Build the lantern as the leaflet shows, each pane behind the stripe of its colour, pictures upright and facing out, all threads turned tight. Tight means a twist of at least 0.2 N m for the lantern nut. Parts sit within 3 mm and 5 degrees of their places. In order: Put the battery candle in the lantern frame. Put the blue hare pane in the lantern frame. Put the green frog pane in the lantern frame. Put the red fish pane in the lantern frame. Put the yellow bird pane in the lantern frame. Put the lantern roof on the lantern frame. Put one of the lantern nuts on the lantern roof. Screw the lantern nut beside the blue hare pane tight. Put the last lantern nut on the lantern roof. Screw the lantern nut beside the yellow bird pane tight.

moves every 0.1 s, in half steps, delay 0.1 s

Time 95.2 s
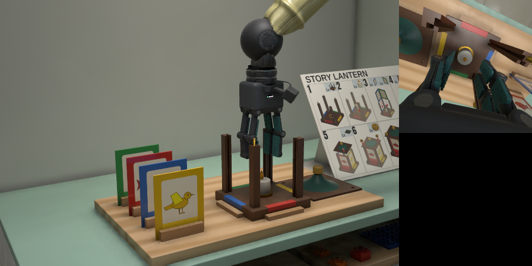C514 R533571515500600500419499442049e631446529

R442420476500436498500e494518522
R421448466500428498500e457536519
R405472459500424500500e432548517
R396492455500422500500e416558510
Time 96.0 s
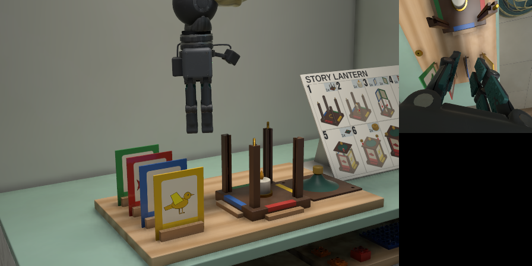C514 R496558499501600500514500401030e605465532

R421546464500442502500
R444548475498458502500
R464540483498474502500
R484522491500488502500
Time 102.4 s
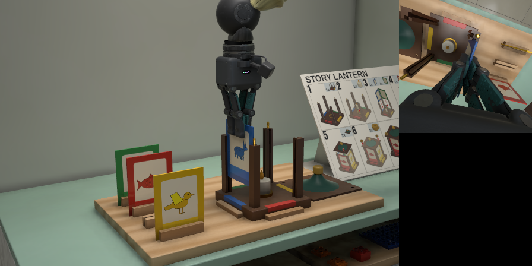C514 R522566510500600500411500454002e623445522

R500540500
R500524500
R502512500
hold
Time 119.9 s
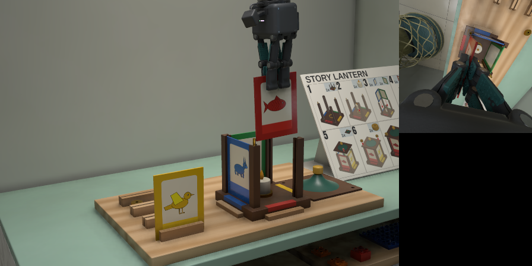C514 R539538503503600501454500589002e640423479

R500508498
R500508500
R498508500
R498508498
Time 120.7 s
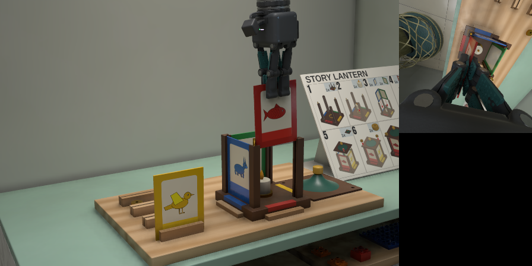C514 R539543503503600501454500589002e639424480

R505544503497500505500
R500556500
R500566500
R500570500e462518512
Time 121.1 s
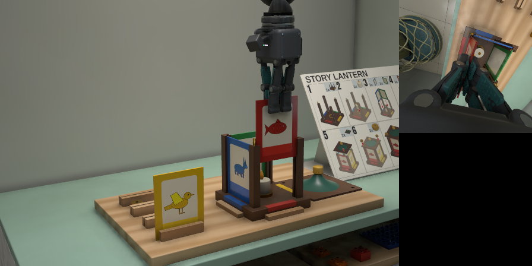C514 R540553504500600500454500589002e634426483

R500570500e462518514
R500562500e463518510
R500552498e469516509
R500540498
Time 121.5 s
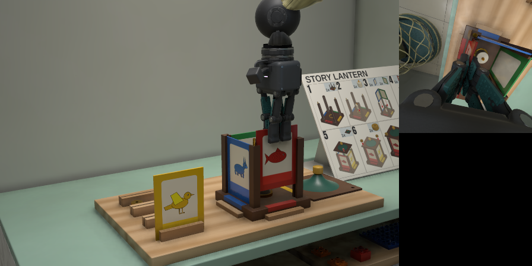C514 R540568504500600500454500589002e626430486

R502526500
R502512500
hold
hold
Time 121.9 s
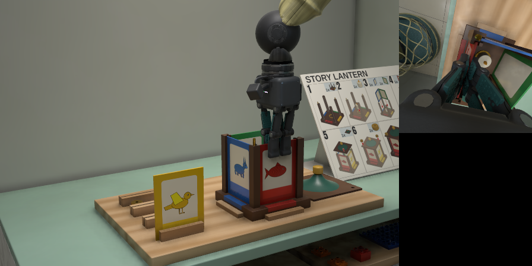C514 R540573504500600500454500589002e624431486

hold
R500500500500500500516
hold
hold
hold
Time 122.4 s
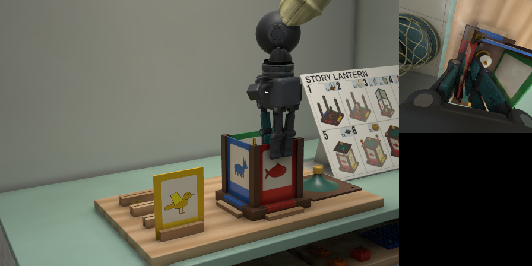C514 R540573504500600500454500589022e624431486

hold
hold
hold
R498486500
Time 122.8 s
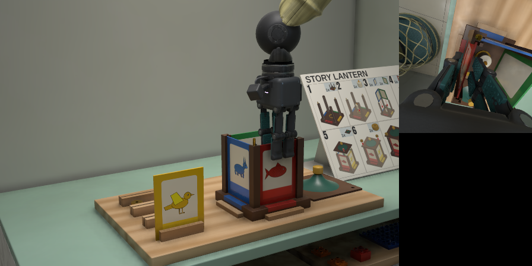C514 R540573504500600500454500589022e624431486

R495470497
R483444489
R465424481e519488484
R436420469e500496480
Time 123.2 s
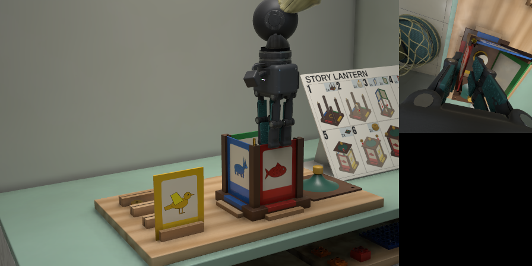C514 R536562502500600500454500589022e628428483

R415430457500500500508e473506471
R399452446e448518468
R394480443e428530470
R389514442e410544472
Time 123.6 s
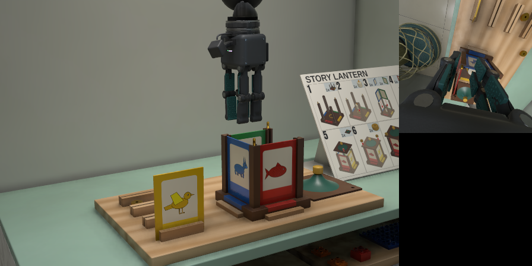C514 R516551491500600500454500589030e618432477

R390542444e405556496
R401564447e408564528
R415574457e417568552
R440562470498500502500e440556543
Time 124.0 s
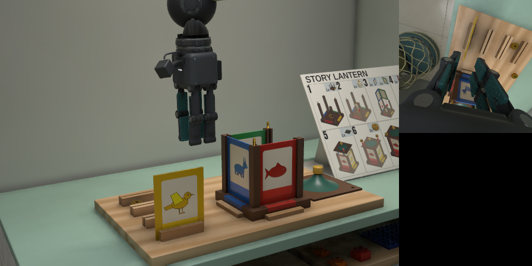C514 R495562480501600500454500589030e599445480

R463542479e462538531
R483520489e483518518
hold
hold
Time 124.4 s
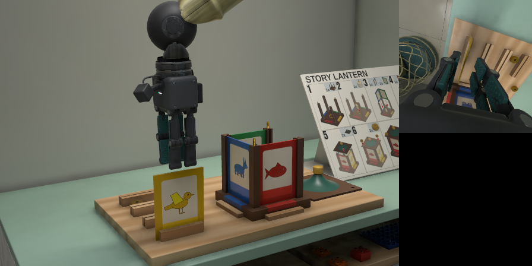C514 R490568477500600500454500589030e594450484

hold
R500512500
R500524500
R500532500
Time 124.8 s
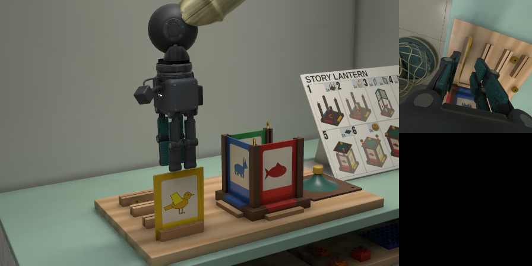C514 R490570477500600500454500589030e593451484

R500532500
R502532500
R500528500
R500518500
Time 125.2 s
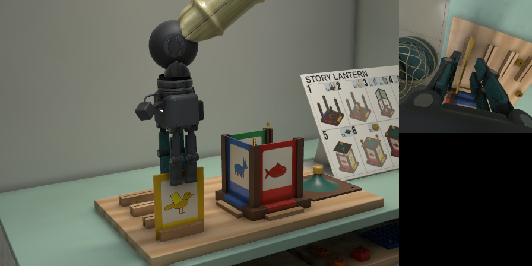C514 R490577478500600500454500589030e590453484

hold
hold
R500498500500500500470
hold
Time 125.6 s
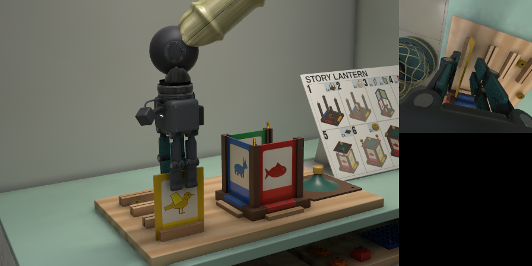C514 R490578478500600500454500589029e590453484

hold
hold
hold
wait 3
R500486500e506496507
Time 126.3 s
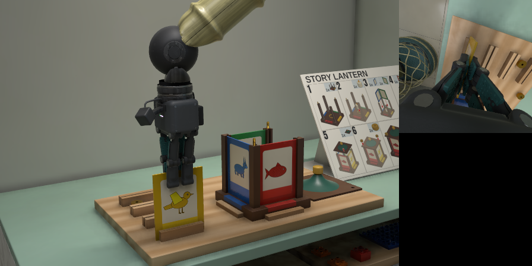C514 R490578478500600500454500589002e590453484

R502468500e514490509
R509440506500494500500
R519416514500484500500
R537398529500470500500e568454539
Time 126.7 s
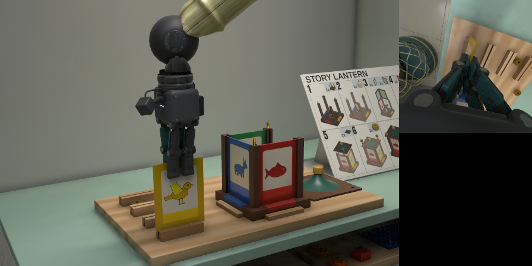C514 R492569479500600500451500587002e596448486

R556392543500454500500e584452560
R574388558502442500500e602454576
R586390566502434498500e612462586
R588398567502430498500e613472590
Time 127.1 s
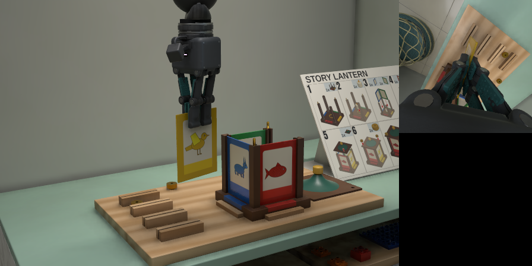C514 R504546489499600501423498564002e618438501

R588412569502430498500e609484589
R588436569503428497500e603498591
R588462569503428497500e597510592
R588486569503428497500e591520591
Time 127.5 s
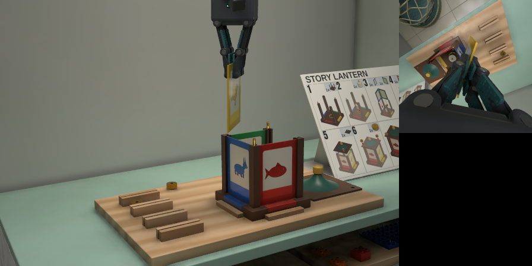C514 R523529503498600502401498517002e641437521

R586504566503430497500e586528588
R578528561503436497500e575536584
R567546553502446498500e559540573
R547548537501462496500e538532553
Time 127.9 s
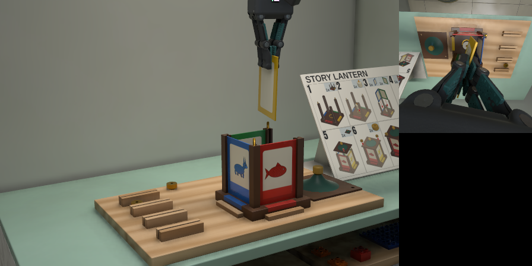C514 R541532517497600503405499468002e657444539

R529536520502476498500
R514520507502488498500
R504506501
R500500500500500500500
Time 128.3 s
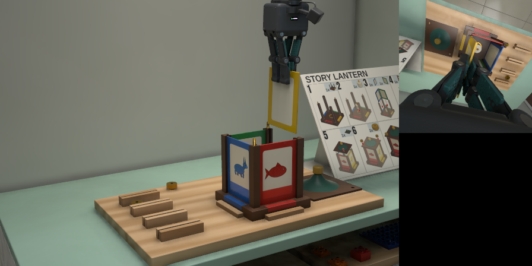C514 R547538521499600503411500454002e660447543

hold
hold
R500504498
R500508498
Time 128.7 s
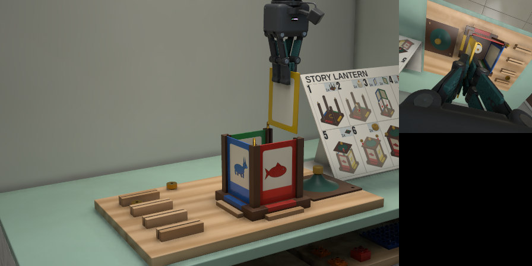C514 R546538521498600503411500454002e660447543

R500510500502500500500
R500508500
R500506498
R501506496
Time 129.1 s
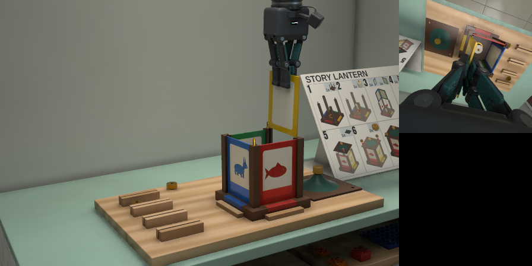C514 R546540521498600504411500454002e659447543

R500508498
R500510500498500500500
R498516502496500499500
R497522507493500497500
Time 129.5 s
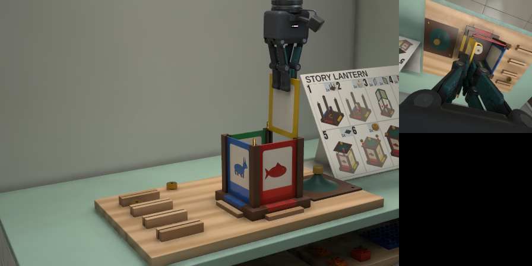C514 R546542521499600503411500454002e658448544

R495532507e486520519
R497542503498500498500e483520518
R500556500e481518514
R500566500
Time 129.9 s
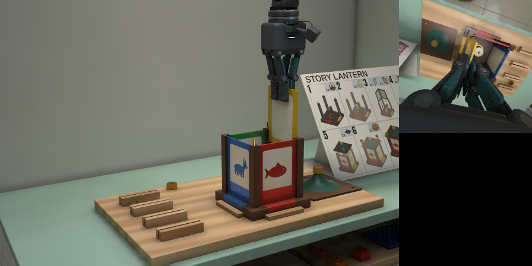C514 R546550522500600500411500454002e655452547

R500570500
R500568498e474518512
R500564498
R500554500
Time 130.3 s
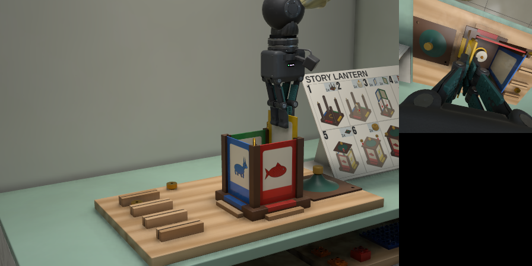C514 R546565522500600500411500454002e649455549

R500538500
R500524498
R500512498
hold
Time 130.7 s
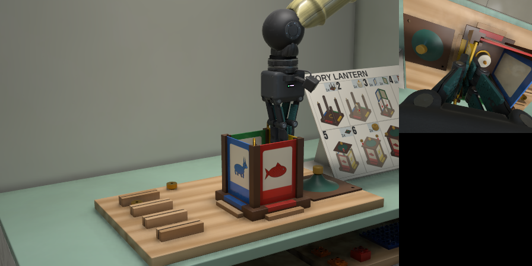C514 R546573522500600500411500454002e646456550

hold
R500502500500500500516
hold
hold
hold
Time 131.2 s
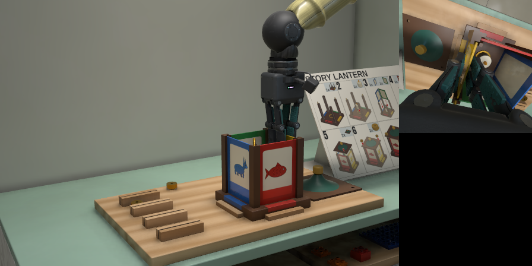C514 R546573522500600500411500454022e646457550

hold
hold
R500486500
R502470500e516496501
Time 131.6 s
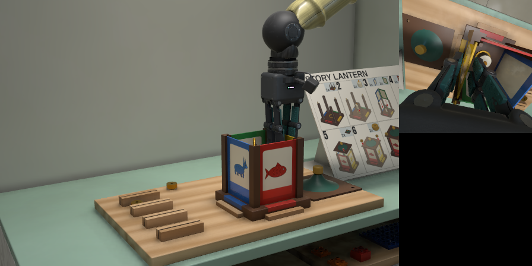C514 R546573522500600500411500454022e647456550

R507444505e533490499
R515426511500502500500e546484496
R524432517500508500500e553482497
R534450524500514500520e555486499
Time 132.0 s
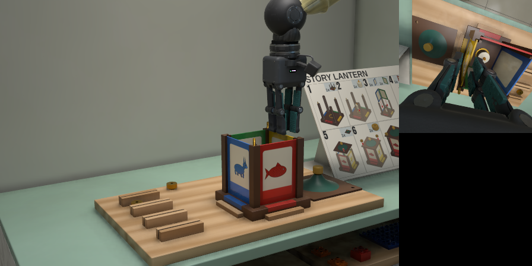C514 R548560524500600500411500455022e656453549

R539476529500522500500e549490500
R542498532500526498500
R542524532500528498500
R542548532500530500500
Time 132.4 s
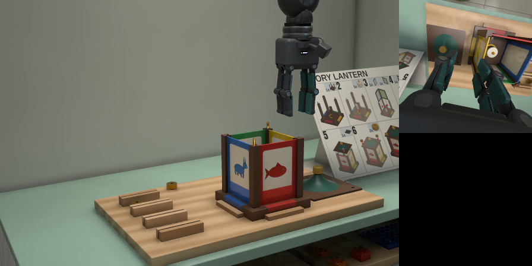C514 R557557530500600500405500470042e666452550

R542574532500532500500e515510511
R544592532500532500500e501516516
R539600529500528500500e491516514
R532590524500522500500e484514512
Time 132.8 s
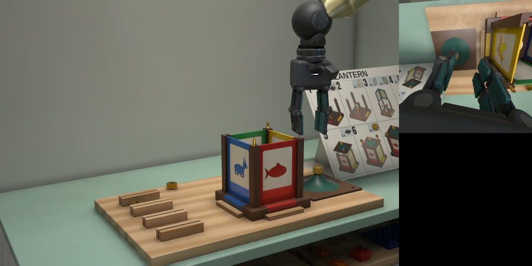C514 R566574537500600499400500494042e667454553

R524568515500516498500e484512510
R514542509502510500500e489508506
R507518503e494502501
R502504500
